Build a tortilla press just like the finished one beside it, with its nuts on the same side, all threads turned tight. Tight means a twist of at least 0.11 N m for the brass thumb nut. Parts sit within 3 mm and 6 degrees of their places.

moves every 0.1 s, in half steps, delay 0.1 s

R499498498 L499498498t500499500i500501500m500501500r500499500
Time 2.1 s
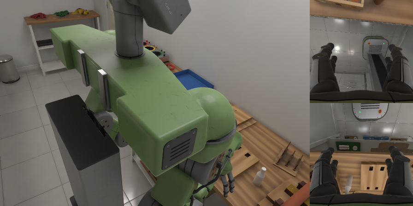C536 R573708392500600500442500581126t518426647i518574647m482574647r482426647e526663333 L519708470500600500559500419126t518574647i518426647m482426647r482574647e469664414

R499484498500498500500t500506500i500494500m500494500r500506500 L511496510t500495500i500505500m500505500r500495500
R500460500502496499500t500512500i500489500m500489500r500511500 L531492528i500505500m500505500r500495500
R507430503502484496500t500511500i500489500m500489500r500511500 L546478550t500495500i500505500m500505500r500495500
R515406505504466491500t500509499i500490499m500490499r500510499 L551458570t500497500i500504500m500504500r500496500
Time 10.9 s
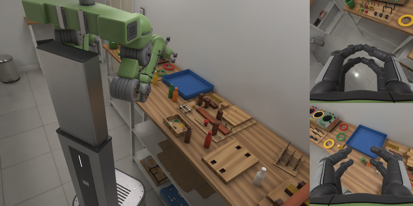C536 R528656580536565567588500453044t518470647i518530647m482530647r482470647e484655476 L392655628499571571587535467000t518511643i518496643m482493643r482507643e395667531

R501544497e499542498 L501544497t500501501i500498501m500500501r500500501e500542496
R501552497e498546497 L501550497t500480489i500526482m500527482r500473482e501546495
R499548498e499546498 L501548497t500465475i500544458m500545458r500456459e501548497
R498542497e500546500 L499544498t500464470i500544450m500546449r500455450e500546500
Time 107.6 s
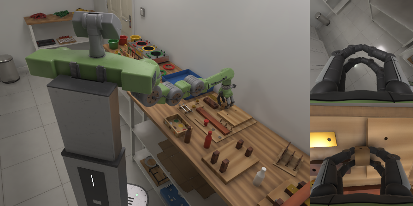C536 R631730559519598502553491416028t518480645i518524646m482523646r482479645e558662510 L364697588479571568593535492000t518506640i518498642m482496641r482505641e392710496

R496478498 Lt500482488i500528478m500529479r500471478
R495454496 Lt500488492i500521485m500521486r500478485
R497436483500506500500 Lt500494496i500514492m500514492r500485491
R497424467500514500500t501543472i499441452m499442451 Lt500499500i500505498m500506498r500494497
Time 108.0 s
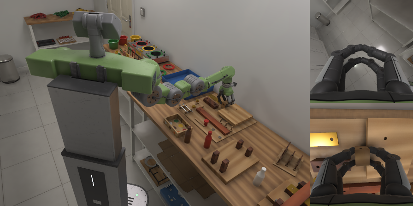C536 R631722558518598502552492415028t518480645i518524646m482523646r482479645e557661509 L364697588479571568593535492000t518508640i518497642m482495641r482505641e392710496

R495430445499522503500 Lt500505503i500496503m500497502r500503502
R497444425499532503500 Lt500505503i500494504m500495503r500504503
R497462413498538504500
R498468410498540504500 Lt500490496i500514493m500515493r500485493
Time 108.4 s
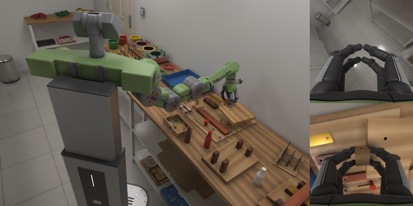C536 R631711544516599500533495406028t519481645i518524646m482523646r482479645e557661502 L364697587479571568593535492004t518513643i518493645m482491644r482509644e392710496

R498474410498538504500 Lt500472483i500537470m500538472r500463472
R498478410497538502500 Lt500461469i500547447m500547449r500453449
R498480410497540502500 Lt500468475i500542456m500543456r500457456
R498482410497540502500 Lt500474481i500537466m500537467r500463467
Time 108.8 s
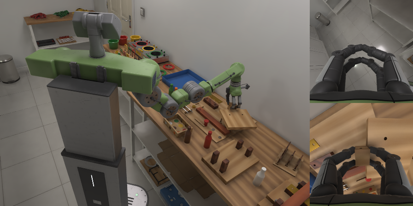C536 R631707525514599496505496400028t519481645i518524646m482523646r482479645e556664493 L364697587479571568593535492000t518506641i518497642m482496641r482504641e392710496

R500484409497540502500 Lt500480487i500531475m500530477r500469476
R500486409495540503500 Lt500486491i500524482m500523483r500476483
R498488410495540503500 Lt500492495i500516490m500516490r500484490
R498490410494540501500 Lt500499499i500508496m500508496r500492496
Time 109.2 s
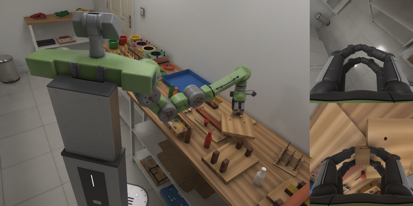C536 R631705504510599492473495404028t519481645i518524646m482523646r482479645e555664485 L364697587479570568593535492000t518507641i518497642m482495641r482505641e392710496

R497492409494540501500 Lt500504502i500498502m500499502r500501502
R498492410496540500500 Lt500506503i500494503m500495503r500504503
R498494410496540500500
R498496410494538501500 Lt500491496i500513493m500513493r500487493
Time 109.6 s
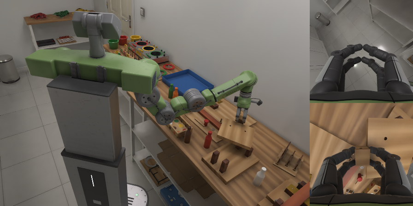C536 R632704487508599489449494414028t519481645i518524646m482523646r482479645e555665477 L364697587479571568593535492004t518513644i518493645m482491644r482508644e392710496

R499496412493538500500 Lt500472483i500537471m500536472r500464472
R497500413493538500500 Lt500461469i500547448m500546450r500454449
R497504413493538500500 Lt500467475i500542457m500542458r500459457
R497508413493538500500 Lt500474481i500537467m500536469r500464468
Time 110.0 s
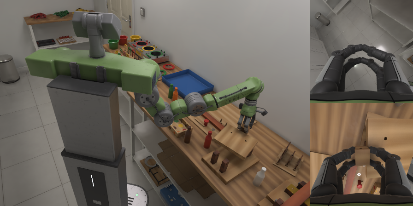C536 R632705469505599484427492432028t519481645i518524646m482523646r482479645e556666469 L364697587479571568593535492000t518506641i518498642m482496640r482504640e392710496

R497512429496530500500 Lt500480486i500531475m500529477r500471477
R497516453496520500500 Lt500486491i500524483m500523485r500477485
R497514476496510500500 Lt500492494i500516490m500516491r500484491
R498504492498504501500 Lt500498498i500507496m500508497r500492497
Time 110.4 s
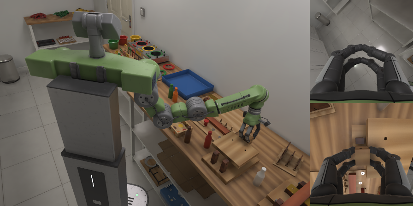C536 R632709458503598481417492445028t519481645i518524646m482523646r482479645e556669465 L364697587479570568593535492000t518508641i518498642m482495641r482505641e392710496

Lt500504502i500498502m500499502r500501502
R497494499497500502500 Lt500505503i500494504m500495503r500505503
Lr500504502
R496494498498500504500 Lt500490496i500513493m500513493r500487493
